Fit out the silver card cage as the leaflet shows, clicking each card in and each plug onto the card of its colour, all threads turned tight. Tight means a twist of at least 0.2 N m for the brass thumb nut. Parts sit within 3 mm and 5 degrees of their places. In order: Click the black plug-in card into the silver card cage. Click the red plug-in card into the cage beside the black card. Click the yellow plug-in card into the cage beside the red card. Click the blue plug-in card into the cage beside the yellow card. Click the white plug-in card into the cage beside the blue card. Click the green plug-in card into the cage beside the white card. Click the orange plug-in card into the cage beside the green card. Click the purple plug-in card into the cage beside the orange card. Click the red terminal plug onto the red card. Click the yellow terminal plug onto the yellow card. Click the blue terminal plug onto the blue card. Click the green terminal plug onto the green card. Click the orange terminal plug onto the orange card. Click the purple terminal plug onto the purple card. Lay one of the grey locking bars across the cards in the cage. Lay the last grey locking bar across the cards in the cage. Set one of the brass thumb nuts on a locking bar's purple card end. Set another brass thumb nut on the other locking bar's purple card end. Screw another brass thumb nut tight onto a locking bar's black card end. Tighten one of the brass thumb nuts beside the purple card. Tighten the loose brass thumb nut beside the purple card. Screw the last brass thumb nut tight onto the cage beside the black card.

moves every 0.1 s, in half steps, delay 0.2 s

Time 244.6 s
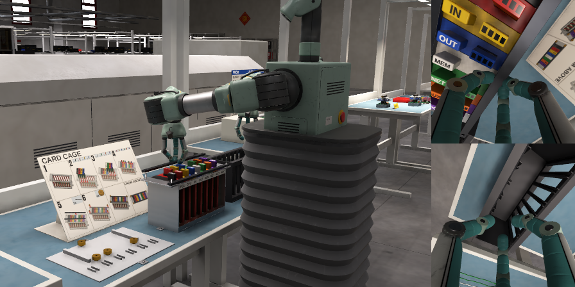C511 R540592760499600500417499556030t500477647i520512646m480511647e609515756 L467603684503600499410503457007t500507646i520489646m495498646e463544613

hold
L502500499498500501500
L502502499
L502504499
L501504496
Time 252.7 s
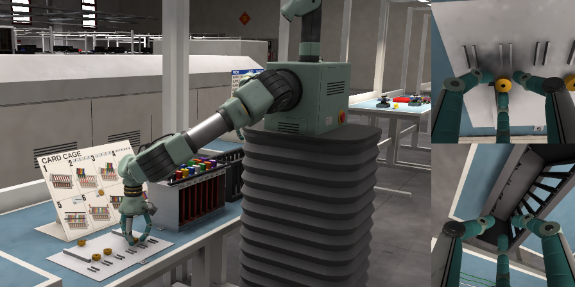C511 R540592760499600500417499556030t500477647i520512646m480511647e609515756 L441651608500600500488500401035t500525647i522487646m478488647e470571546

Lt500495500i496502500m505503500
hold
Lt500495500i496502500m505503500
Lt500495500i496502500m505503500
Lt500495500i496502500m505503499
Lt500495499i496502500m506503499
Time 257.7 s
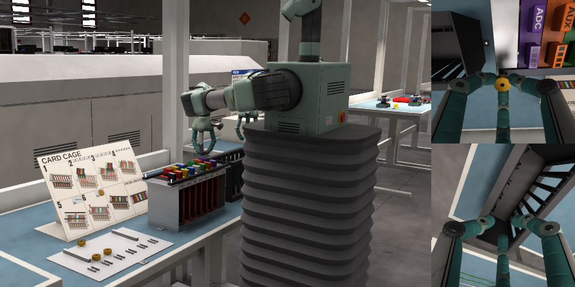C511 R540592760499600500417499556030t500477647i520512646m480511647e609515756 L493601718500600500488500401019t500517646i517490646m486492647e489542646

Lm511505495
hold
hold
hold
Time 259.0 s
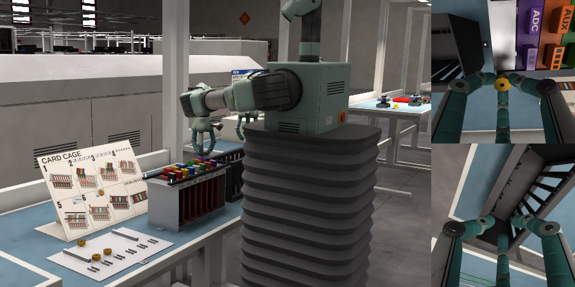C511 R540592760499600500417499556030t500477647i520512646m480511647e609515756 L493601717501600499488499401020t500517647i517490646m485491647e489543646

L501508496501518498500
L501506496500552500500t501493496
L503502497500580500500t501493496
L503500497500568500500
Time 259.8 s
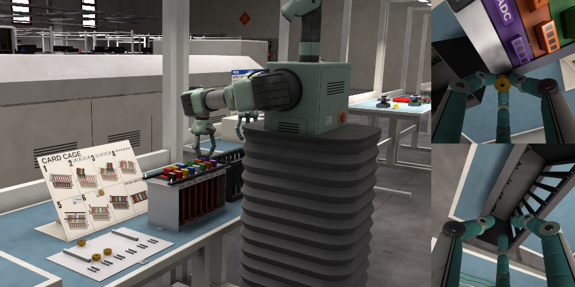C511 R540592760499600500417499556030t500477647i520512646m480511647e609515756 L493604717501600499447499415019t500517646i516490646m485492647e489542647

Lt500494497i492505496m508503496
Lt500498499i497502499m503501499
Lt500501500i501500500m499500500
Lt500502500i502499500m498499500
Lt500503500i503498500m498498500
Lt500504500i504498500m497498500
Lt500505500m495496500
Lm496497500
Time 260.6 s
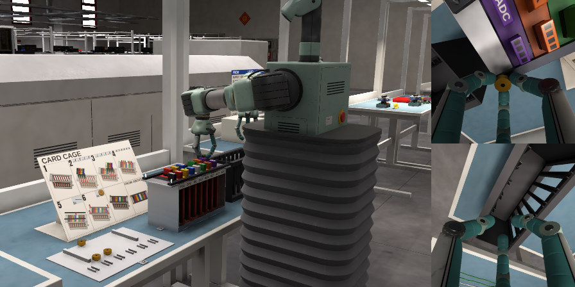C511 R540592760499600500417499556030t500477647i520512646m480511647e609515756 L493604717501600499447499415026t500521646i519489646m482491647e490542647

hold
hold
L500492494
L499464489
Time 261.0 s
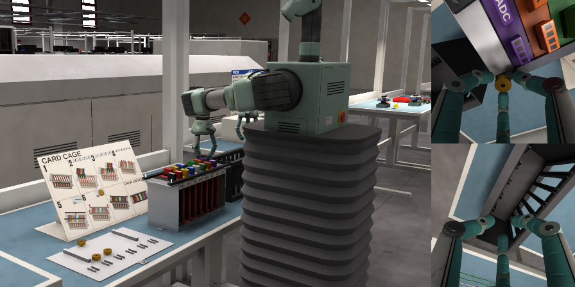C511 R540592760499600500417499556030t500477647i520512646m480511647e609515756 L493604717501600499447499415034t500525646i521488646m478488647e490542647

L493438479500498500500
L477444448500494500500
L461470412500490500500
L449492388501488498500
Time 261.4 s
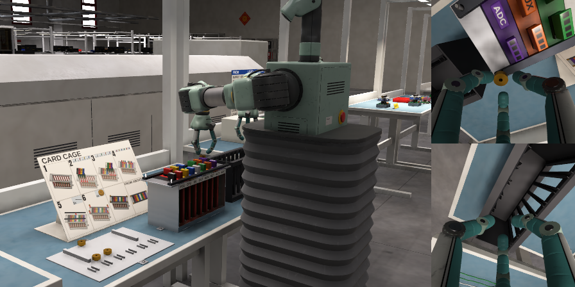C511 R541592761499600500417499556030t500477647i520512646m480511647e609515756 L491596714501600499448499414034t500525646i521488646m478488647e484538643

L446496381501488498500
L448498381500488500500
L450498384500488500500
L450498384500488500500
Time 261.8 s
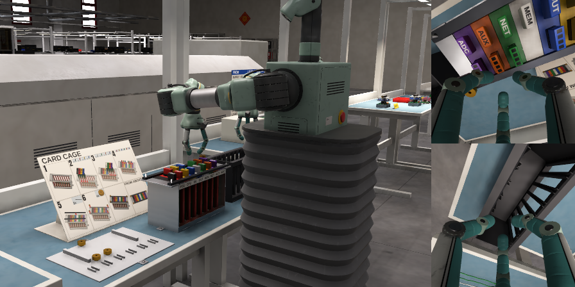C511 R540592760499600500417499556030t500477647i520512646m480511647e609515756 L481596693501600499455500411034t500525646i521488646m478488647e468540624

L448496383498488499500
L448498383498488499500
L448498383498488499500
L448498383500488500500
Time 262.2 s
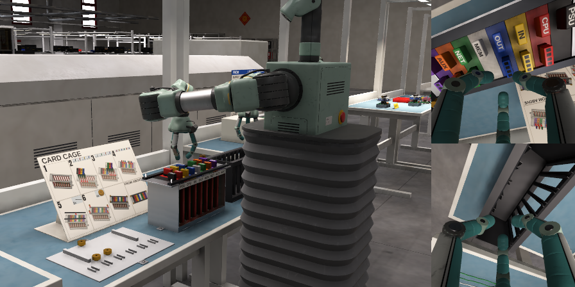C511 R541592760499600500418499557030t500477647i520512646m480511647e609515756 L472596672501600499462500407034t500525646i521488646m478488647e458540603

L446496383500488500500
L446498383500488500500
L448498383498488499500
L448498383498488499500
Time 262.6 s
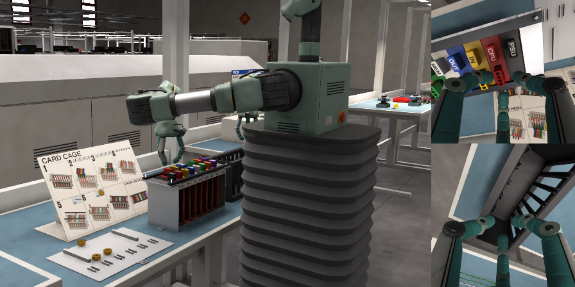C511 R540592760499600500417499556030t500477647i520512646m480511647e609515756 L461596651501600500470500405034t500525646i521488646m478488647e454540580

L448498383500488500500
L449504386499488502500
L450510390499488502500
L450522397500488500500
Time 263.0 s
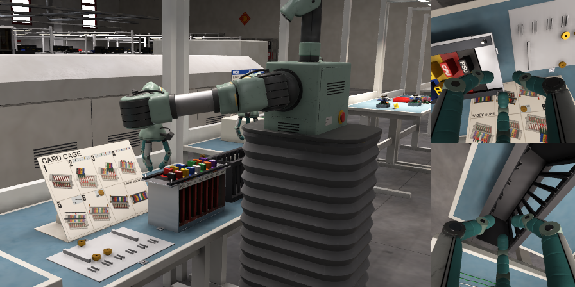C511 R540592760499600500417499556030t500477647i520512646m480511647e609515756 L450596627501600499478500402034t500525646i521488646m478488647e455539559

L451534403500488500500
L453550410498488499500
L455560417498488501500
L458574422499488502500
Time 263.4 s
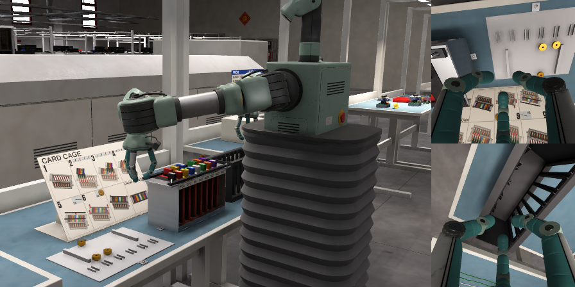C511 R540592760499600500417499556030t500477647i520512646m480511647e609515756 L441604610501600499486499401034t500525646i521488646m478488647e460541543

L458586428499486502500
L459594430499486502500
L461596433499488502500
L461596433499488502500
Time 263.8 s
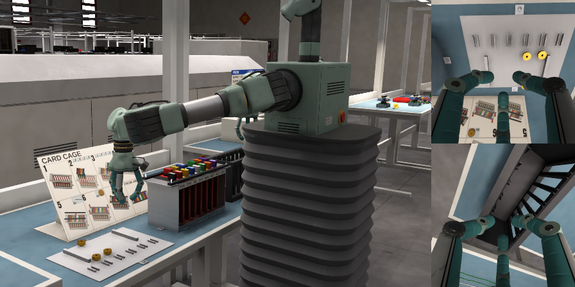C511 R540592760499600500417499556030t500477647i520512646m480511647e609515756 L433620597501600499494499400034t500525646i521488646m478488647e464546536

L462594437500488500500
L472590451
L482580468499494502500
L494552484
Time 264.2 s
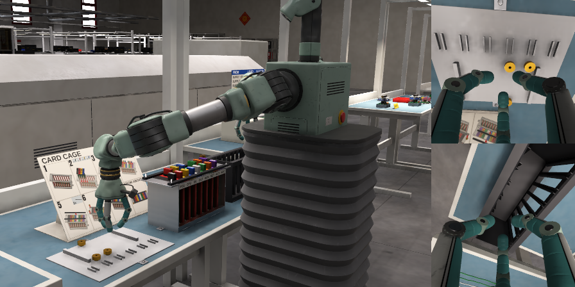C511 R540592760499600500417499556030t500477647i520512646m480511647e609515756 L427636587501600499500499400034t500525646i521488646m478488647e467553534

hold
L501500498
hold
hold
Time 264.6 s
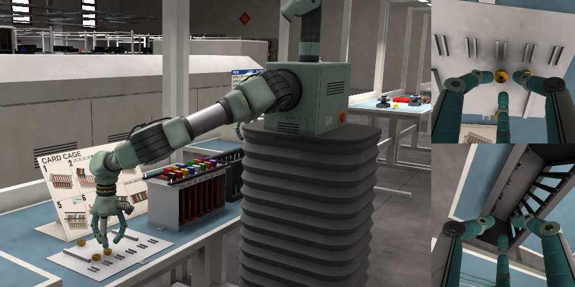C511 R540592760499600500417499556030t500477647i520512646m480511647e609515756 L426643585500600499502499400034t500525646i521488646m478488647e468556535

hold
hold
L502498501
L501498502
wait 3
L501504502502500501500
L501512504504500499500
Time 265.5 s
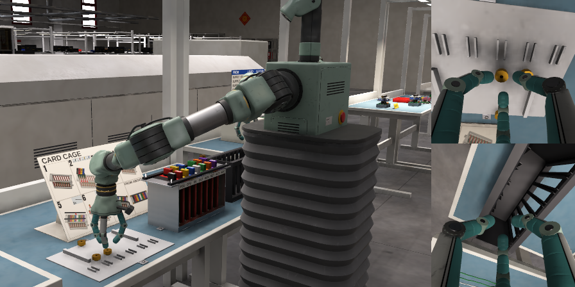C511 R540592760499600500417499556030t500477647i520512646m480511647e609515756 L425643585500600499502499400034t500525646i521488646m478488647e467556536

L501522504
L501528502
L504528501
L502522499
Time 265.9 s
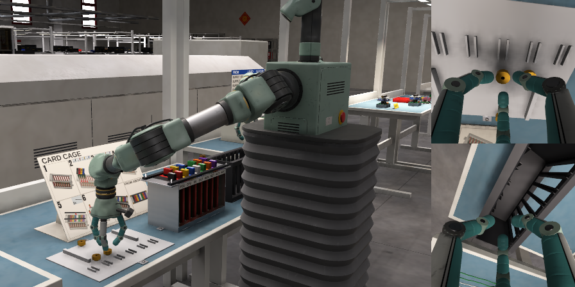C511 R540592760499600500417499556030t500477647i520512646m480511647e609515756 L425648586501600501502501400034t500525646i521488646m478488647e468559537

L502516499
L502510499
hold
hold
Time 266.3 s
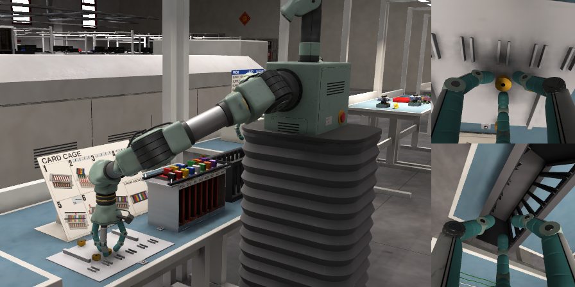C511 R540592760499600500417499556030t500477647i520512646m480511647e609515756 L425651586501600501502501400034t500525646i521488646m478488647e468561538

hold
Lt500496500i497502501m504502500
Lt500495500m505503500
Li496502500
Lt500495500i495503500m505503500
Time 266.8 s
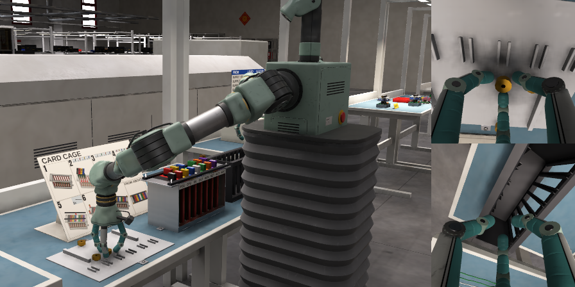C511 R540592760499600500417499556030t500477647i520512646m480511647e609515756 L425651586501600501502501400027t500521646i519489647m481490647e468561538

Lt500495500i495503500m505503500
Lt500495500i495503500m505503500
Lt500498499i496502498m505502498
Lt500493496i491506494m510506494
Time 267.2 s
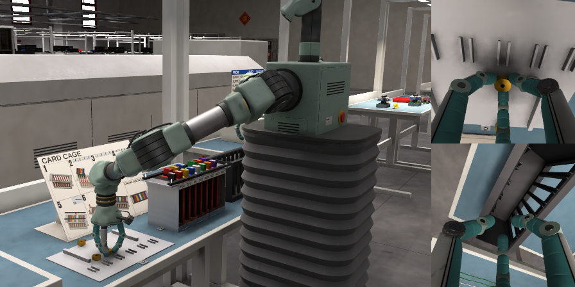C511 R540592760499600500417499556030t500477647i520512646m480511647e609515756 L425651586501600501502501400022t500518647i516490648m484491648e468561538

Lt500489494i485509491m516509490
Lt500488494i484509491
hold
hold
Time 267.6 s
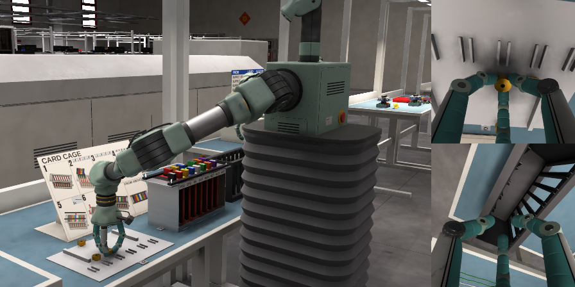C511 R540592760499600500417499556030t500477647i520512646m480511647e609515756 L425651586501600501502501400019t500518646i516491646m485492646e468561538

hold
L502492499
L502484499
L502458501
L503432503
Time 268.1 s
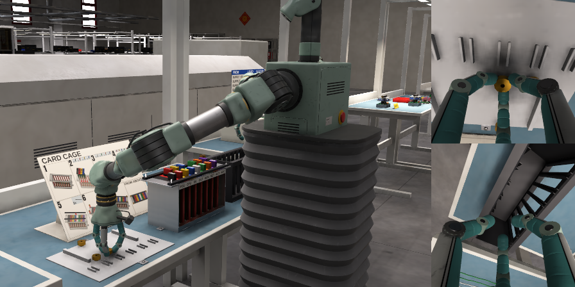C511 R540592760499600500417499556030t500477647i520512646m480511647e609515756 L425650586501600501502501400019t500518646i516491646m485492646e468560538

L512410516500504500500
L524402534500508500500
L535398552500510500500
L541396561500512500500
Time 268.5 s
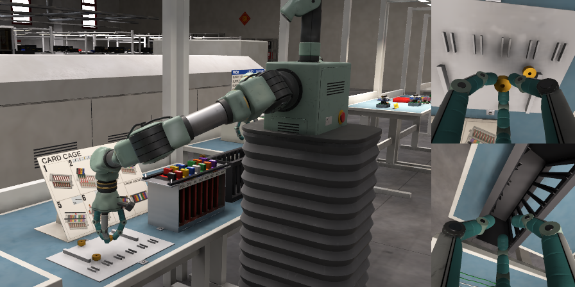C511 R540592760499600500417499556030t500477647i520512646m480511647e609515756 L428634590500600501499501400019t500518646i516491646m485492646e467554534

L542392564500512500500
L544392564500512500500
L546398565500512500500
L549406568501514498500m515506492
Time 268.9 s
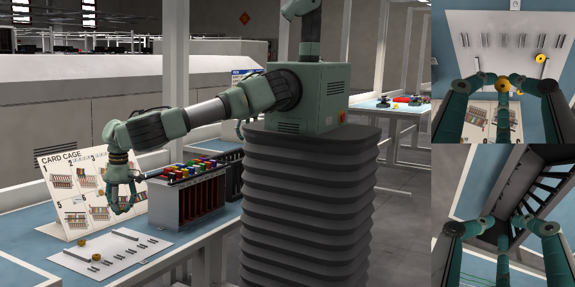C511 R540592760499600500417499556030t500477647i520512646m480511647e609515756 L434617600500600500492500400019t500518646i516491646m485492646e464547536

L554418573501514498500
L559430577501514498500
L566446583500512500500
L569460586500512500500
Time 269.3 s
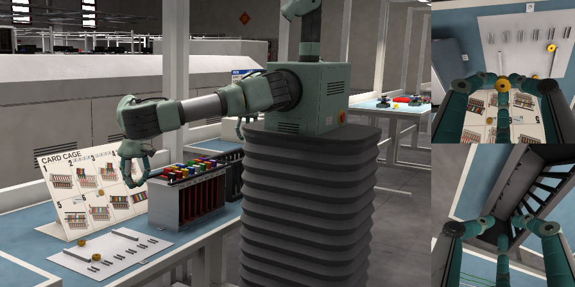C511 R540592760499600500417499556030t500477647i520512646m480511647e609515756 L444601614500600501483501401019t500518646i516491646m485492646e459542544

L576476592500512500500
L579486595501514498500
L585494597501514498500
L585496597501512498500
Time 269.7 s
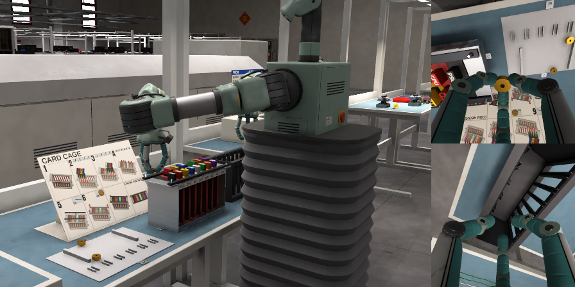C511 R540592760499600500417499556030t500477647i520512646m480511647e609515756 L457596631500600500475500403019t500518646i516491646m485492646e455542560

L587496597502512501500
L585496597502512501500
L587496597502514501500
L584498599500514500500
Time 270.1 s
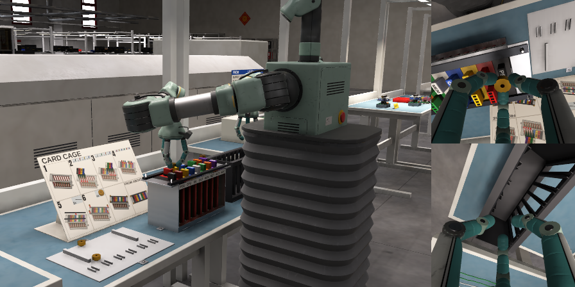C511 R540592760499600500417499556030t500477647i520512646m480511647e609515756 L473596649500600500468500405019t500518646i516491646m485492646e455544581

L585498597500514500500
L585498597501512498500
L585496597502512499500
L585496597502512501500
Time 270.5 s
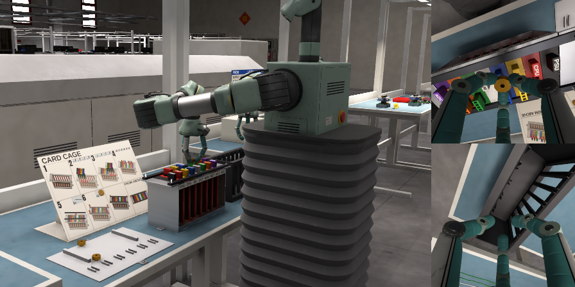C511 R540592761499600500417499556030t500477647i520512646m480511647e609515756 L491596670501600500459500409019t500518646i516491646m485492646e459545604

L583496596502514501500
L583498594500514500500
L585498595500512500500
L582500592502512501500
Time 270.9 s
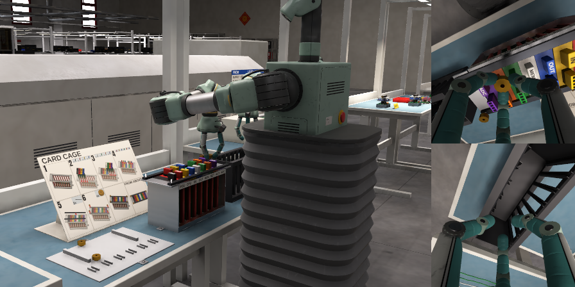C511 R540592761499600500417499556030t500477647i520512646m480511647e609515756 L504596686501600500452500412019t500518646i516491646m485492646e470544625

L563514572502510501500
L541528545
L520526518502502499500
hold
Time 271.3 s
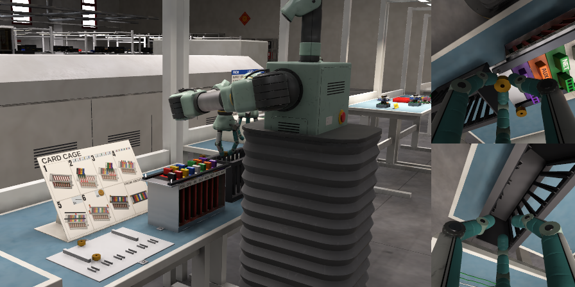C511 R541592761499600500417499557030t500477647i520512646m480511647e609515756 L517599701500600500446500416019t500518646i516491646m485492646e482545639

hold
hold
hold
hold
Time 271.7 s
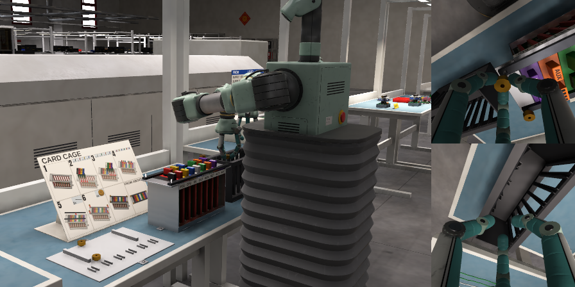C511 R540592760499600500417499556030t500477647i520512646m480511647e609515756 L517600701501600501446501416019t500518646i516491646m485492646e482546640

hold
hold
L500498494
hold
hold
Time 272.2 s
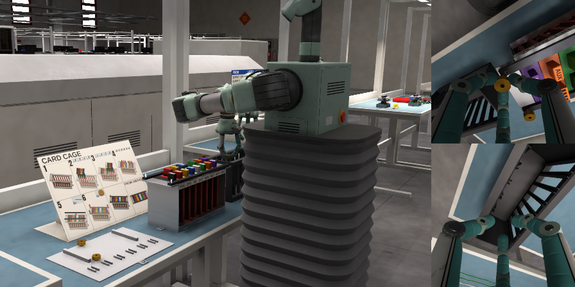C511 R541592761499600500418499557030t500477647i520512646m480511647e609515756 L518600702501600501446501416019t500518646i516491646m485492646e482546639

hold
L500500492496500501500
L499502489494500500500
L497502489
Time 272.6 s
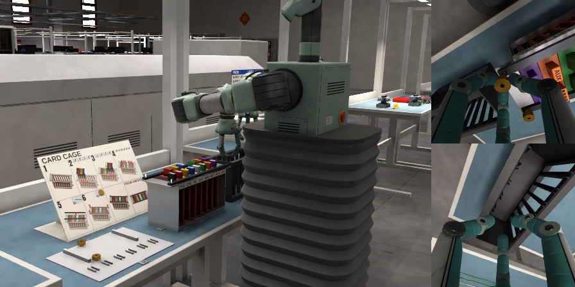C511 R540592760499600500417499556030t500477647i520512646m480511647e609515756 L517600701501600500446500416019t500518646i516491646m485492646e482546639

hold
L500502494
L501504496
L501508496
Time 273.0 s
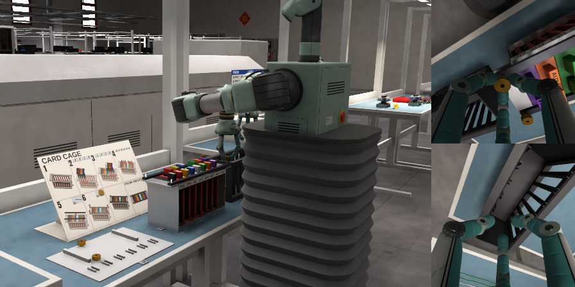C511 R540592760499600500417499556030t500477647i520512646m480511647e609515756 L517601700501600498446499416019t500518646i516491646m485492646e482546639

L501510498499502502500
L501510498500506500500
L501510498500518500500t501489495i484509491m514506493
L501512498500552500500
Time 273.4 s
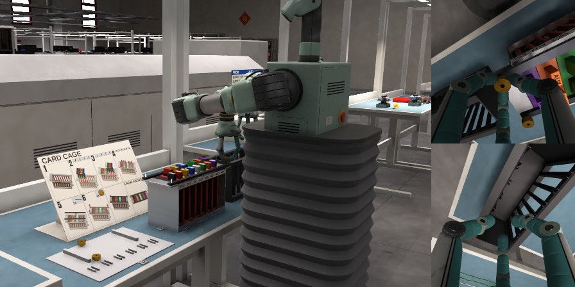C511 R541592760499600500417499556030t500477647i520512646m480511647e609515756 L517603700501600498444498417019t500518646i516491646m486492646e483547639

L501512498500582500500
L501512498500570500500
hold
L499498496500510500500
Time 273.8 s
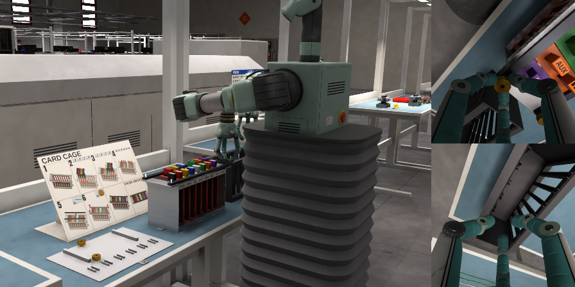C511 R540593761499600500417500557030t500477647i520512646m480511647e609515756 L517605700500600497417498445019t500517646i515490646m485492646e482545640

hold
L501498496i486511491
Lt500492496i489509494m512504495
Lt500497499i496503499m504501499
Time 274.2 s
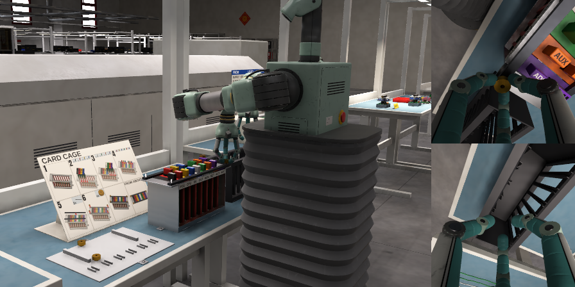C511 R540592760499600500417499556030t500477647i520512646m480511647e609515756 L517605700500600497416498446019t500517646i515490646m484492646e482544640

Lt500501500i500499500m499500500
Lt500502500i502499500m498499500
Lt500503500i503498500m497498500
Lt500504500i504498500m497498500
Lt500505500i504498500m496497500
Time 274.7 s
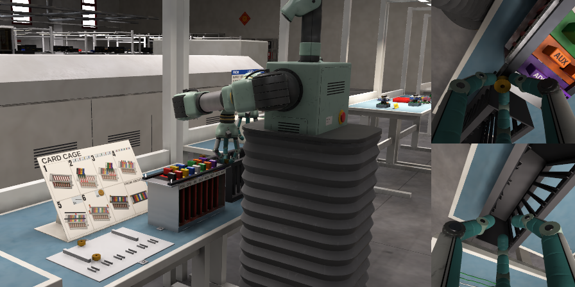C511 R540592760499600500417499556030t500477647i520512646m480511647e609515756 L517605700500600497416498446024t500520646i517489646m482491647e482544640

Li503499500m497497500
hold
hold
L499492496
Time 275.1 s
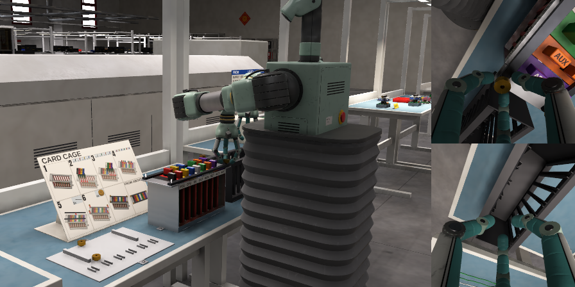C511 R540592760499600500417499556030t500477647i520512646m480511647e609515756 L517605700500600497416498446033t500524646i521487647m478488647e482545640

L497462495
L489434487500496500500
L460438464500484500500
L428466438500470500500
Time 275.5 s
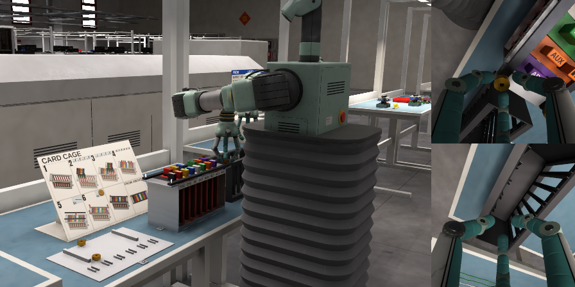C511 R540592761499600500417499556030t500477647i520512646m480511647e609515756 L516599699500600497416498446034t500524646i521487647m478488647e481541640

L406490419500460500500
L399496415502458501500
L400498413500456500500
L399498415499458502500
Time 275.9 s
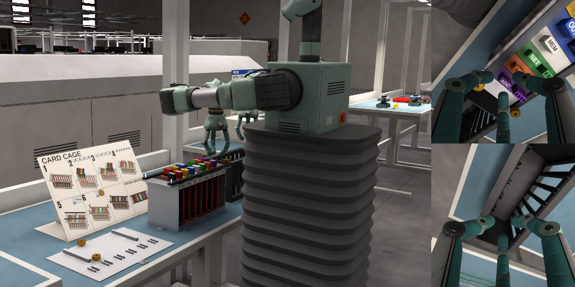C511 R540592760499600500417499556030t500477647i520512646m480511647e609515756 L501595687500600498430499429034t500524646i521487647m478488647e469540625

L401498416499458502500
L401498416499458502500
L401498416500458500500
L399498415500458500500
